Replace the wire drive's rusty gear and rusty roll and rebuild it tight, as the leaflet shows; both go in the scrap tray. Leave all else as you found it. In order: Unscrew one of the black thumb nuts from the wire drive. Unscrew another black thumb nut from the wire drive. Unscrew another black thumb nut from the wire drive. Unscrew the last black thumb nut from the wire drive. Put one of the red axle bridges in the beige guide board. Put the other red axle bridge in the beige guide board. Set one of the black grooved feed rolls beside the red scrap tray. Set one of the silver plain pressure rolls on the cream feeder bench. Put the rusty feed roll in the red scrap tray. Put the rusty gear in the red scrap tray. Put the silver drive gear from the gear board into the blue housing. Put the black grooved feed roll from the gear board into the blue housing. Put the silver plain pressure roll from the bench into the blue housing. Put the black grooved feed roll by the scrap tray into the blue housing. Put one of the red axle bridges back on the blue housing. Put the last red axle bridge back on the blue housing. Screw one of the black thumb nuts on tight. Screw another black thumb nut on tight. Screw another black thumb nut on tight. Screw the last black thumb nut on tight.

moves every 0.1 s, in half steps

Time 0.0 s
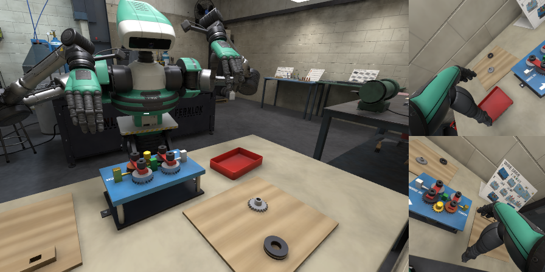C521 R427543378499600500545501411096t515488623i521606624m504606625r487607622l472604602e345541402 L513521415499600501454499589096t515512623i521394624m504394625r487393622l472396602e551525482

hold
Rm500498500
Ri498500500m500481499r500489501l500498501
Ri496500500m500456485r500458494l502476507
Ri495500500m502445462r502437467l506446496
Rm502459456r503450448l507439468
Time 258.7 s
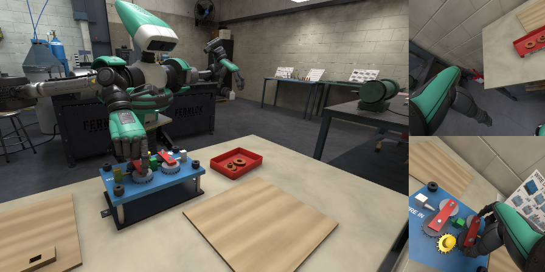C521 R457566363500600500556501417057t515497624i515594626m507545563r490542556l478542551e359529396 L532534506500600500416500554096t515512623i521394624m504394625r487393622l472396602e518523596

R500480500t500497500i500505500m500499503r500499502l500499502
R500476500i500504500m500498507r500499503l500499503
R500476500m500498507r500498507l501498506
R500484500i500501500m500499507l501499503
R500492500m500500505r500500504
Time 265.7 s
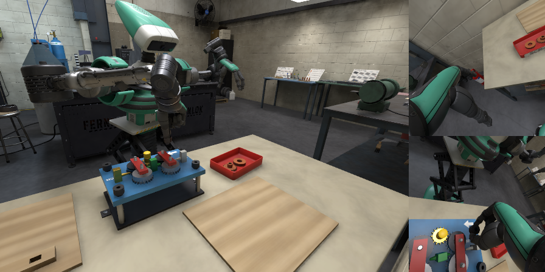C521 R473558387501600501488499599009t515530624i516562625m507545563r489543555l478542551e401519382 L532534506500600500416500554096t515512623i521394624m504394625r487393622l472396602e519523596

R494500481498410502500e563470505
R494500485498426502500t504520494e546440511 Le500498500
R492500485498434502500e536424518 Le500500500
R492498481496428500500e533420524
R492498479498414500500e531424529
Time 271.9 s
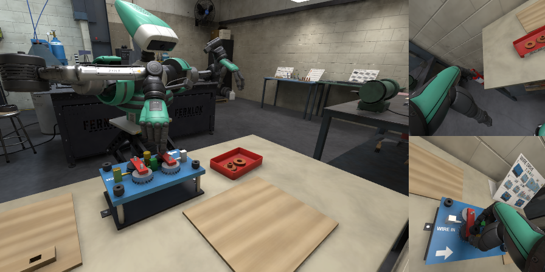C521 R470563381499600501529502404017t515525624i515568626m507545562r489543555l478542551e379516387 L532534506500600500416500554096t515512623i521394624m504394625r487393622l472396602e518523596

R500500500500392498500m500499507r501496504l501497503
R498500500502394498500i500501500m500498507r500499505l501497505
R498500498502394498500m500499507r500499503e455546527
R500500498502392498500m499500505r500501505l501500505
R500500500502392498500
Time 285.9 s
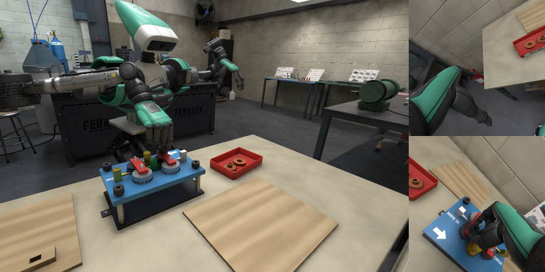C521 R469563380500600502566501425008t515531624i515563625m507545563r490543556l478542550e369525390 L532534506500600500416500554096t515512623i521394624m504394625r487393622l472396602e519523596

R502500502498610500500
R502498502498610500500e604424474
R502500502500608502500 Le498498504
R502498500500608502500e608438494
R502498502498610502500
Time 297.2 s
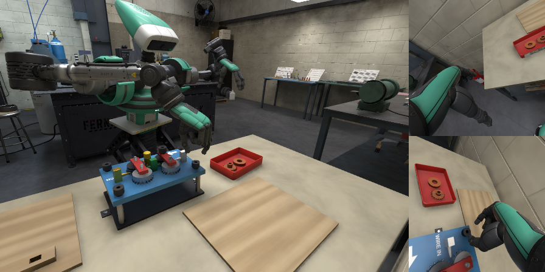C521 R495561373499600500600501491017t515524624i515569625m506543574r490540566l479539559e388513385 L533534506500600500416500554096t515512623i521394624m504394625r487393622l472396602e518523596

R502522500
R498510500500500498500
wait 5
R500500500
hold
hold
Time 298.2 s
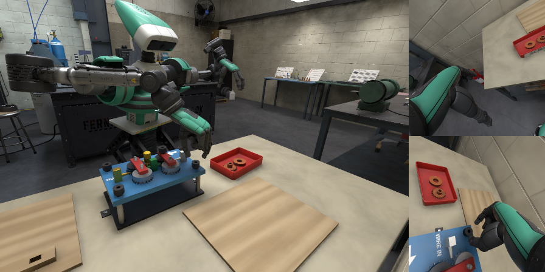C521 R495564373500600500600500491017t515524624i515569625m506543574r490540566l479539559e388514385 L532534506500600500416500554096t515512623i521394624m504394625r487393622l472396602e518523596

R498518502
R496536504
R496538502
R498528500
hold
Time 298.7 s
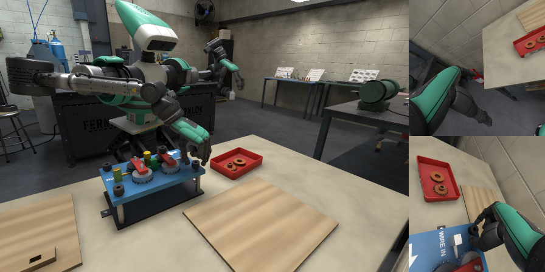C521 R494570374500600500600500491017t515524624i515569625m506543574r490540566l479539559e387516384 L532534506500600500416500554096t515512623i521394624m504394625r487393622l472396602e518523596

R500504500
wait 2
Rt500503500i499497500
Rt501505500i500495500
Rt500505500i500495500
Rt500505500i500494500
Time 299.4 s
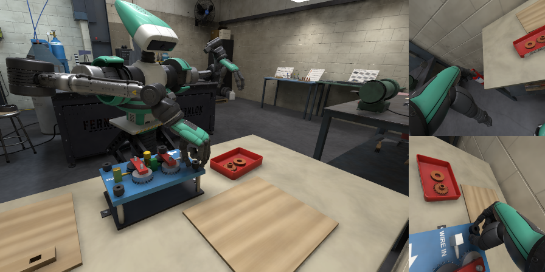C521 R494571374500600500600500491012t515527624i515566626m506543574r490540566l479539559e387516384 L532534506500600500416500554096t515512623i521394624m504394625r487393622l472396602e518523596

Rt500504500i501495500
Rt500504499i500495499
Rt501511497i502489496m500500497r500500498l500500498
Rt502518494i503482493r500500497l501500497
Rt502520493i503481493m500500497
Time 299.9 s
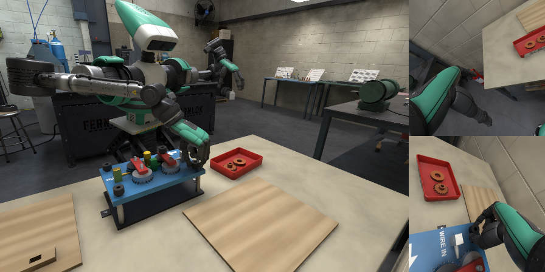C521 R494571374500600500600500491008t515530624i516563625m506543572r490540564l479539558e387516384 L532534506500600500416500554096t515512623i521394624m504394625r487393622l472396602e518523596

Rt502521493i503481493m500500497r500500497l501501498
Rm500500497r500500497l501500498
Rm500500497l500500498
Rm500500497r500500497l500500498
hold
R500496500m500500497r500501497l500501498
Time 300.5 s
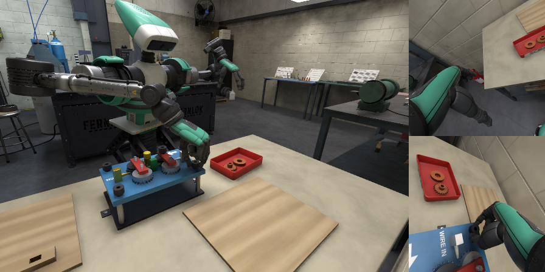C521 R494571374500600500600500491008t515530624i516563625m506544567r490540560l479540554e387516384 L532534506500600500416500554096t515512623i521394624m504394625r487393622l472396602e518523596

R500492500500498500500
R500478500m500500497l500501498
R500466500m500501498r499501498
R500460500
R498464502
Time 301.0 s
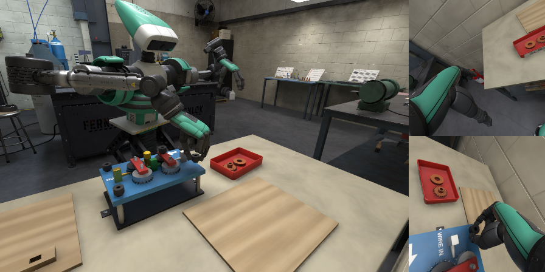C521 R494566374500600500600500492008t515530624i516563625m506544564r490541557l478541551e387515385 L532534506500600500416500554096t515512623i521394624m504394625r487393622l472396602e518523596

R500476502m500501499r500502499l500501500
hold
hold
hold
R498486500500492500500
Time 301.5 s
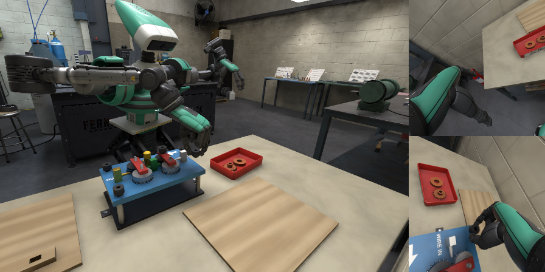C521 R494562374500600500600500492009t515530624i516563625m506545562r490543556l478542551e387514385 L532534506500600500416500554096t515512623i521394624m504394625r487393622l472396602e518523596

R498472500500478500500
R494470499500448500500e518492498
R490476497500418500500e530488497
R483484496500404500500
R479492494500402500500
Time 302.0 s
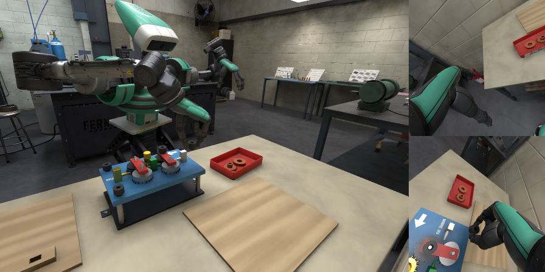C521 R492556373500600499585500552009t515530624i516563625m506545562r490543556l478542551e393513384 L532534506500600500416500554096t515512623i521394624m504394625r487393622l472396602e518523596

R475498495502402500500
R475500495502402502500e572494500
R475500495500402502500e581490501
R475500495500400502500e580492509
R475500497500400502500
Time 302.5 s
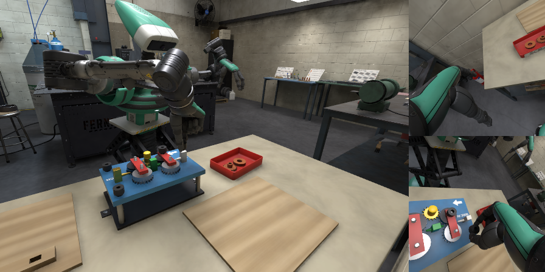C521 R485556372502600500512500599009t515530624i516563625m506545562r490543556l478542551e411512384 L532534506500600500416500554096t515512623i521394624m504394625r487393622l472396602e518523596

R475500497500404502500
R477500496500416502500e552492512
R481502496498428502500e540460520 Le500498500
R481500496498434502500e537434528
R479498496498426502500e534428534
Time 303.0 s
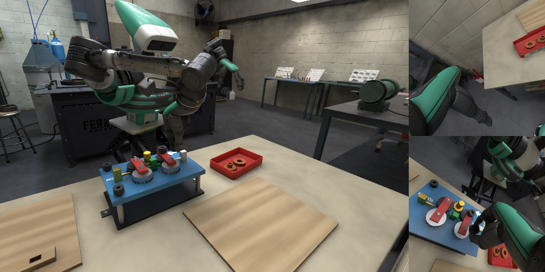C521 R480556371502600501449500586009t515530624i516563625m506545562r490543556l478542551e424504388 L532534506500600500416500554096t515512623i521394624m504394625r487393622l472396602e518523596

R477498495498420502500e524440532
R483498496498444502500e512466519
R492498499500478502500
R498502498500496502500
hold
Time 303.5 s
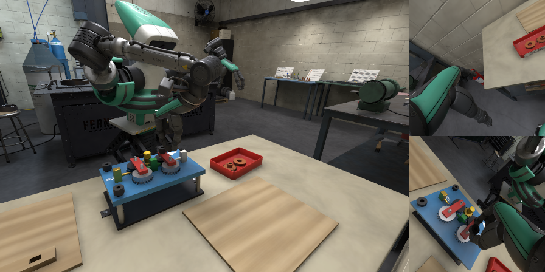C521 R477556370501600501420500560009t515530624i516563625m506545562r490543556l478542551e427496393 L532534506500600500416500554096t515512623i521394624m504394625r487393622l472396602e519523596

hold
R500512504
R500526504e499518490
R500526500e494526487
R500518498e495520491
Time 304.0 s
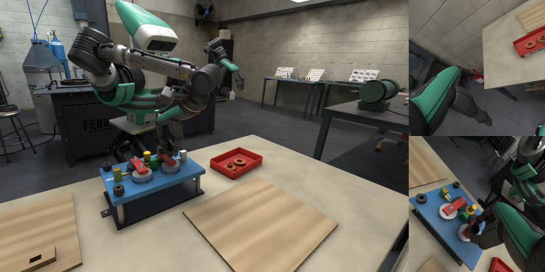C521 R477560371501600501420500560009t515530624i516563625m506545562r490543556l478542551e426500391 L532534506500600500416500554096t515512623i521394624m504394625r487393622l472396602e518523596

R500510500
hold
hold
hold
R498502500
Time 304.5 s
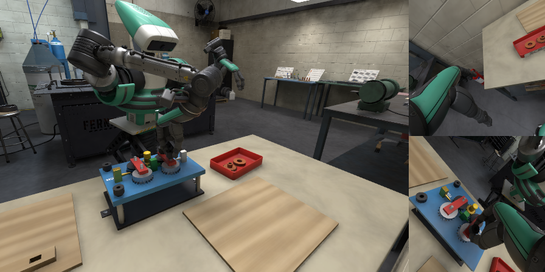C521 R477561371501600501420500560009t515530624i516563625m506545562r490543556l478542551e426501391 L532534506500600500416500554096t515512623i521394624m504394625r487393622l472396602e519523596

R500506500e497512494
R500506500
R500504500500506500500
R500502500500544500500t504520493e483522488
R500500498500584500500
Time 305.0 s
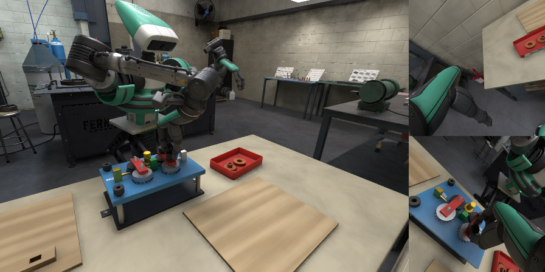C521 R477562371500600501435500576009t516530624i516563625m506545562r490543556l478542551e424504389 L533534506500600500416500554096t515512623i521394624m504394625r487393622l472396602e518523596

R500502498500604500500
R500502498500608498500
R500500498500608498500e411530478
R500500498500608500500
R498500498502608500500
